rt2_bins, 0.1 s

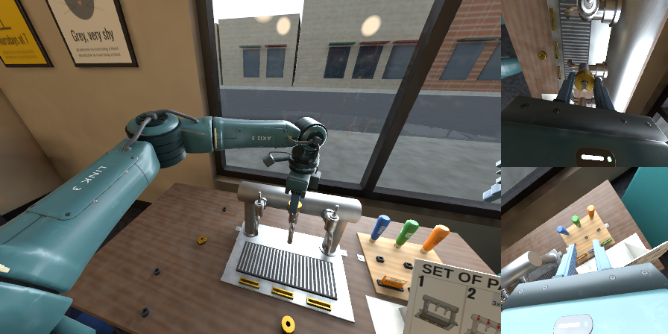R 498 -404 380, 49 -18 -85, -34 -94 1, 31. L 494 -5 274, 2 0 -100, 98 -18 2, 34. Base. Head 15 30. Camera 116 24 605, 83 23 -51, 26 -96 0

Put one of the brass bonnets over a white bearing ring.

0 128 128 128 128 128 128 183 128 128 126 128 128 128 197 128 128 128 128 128
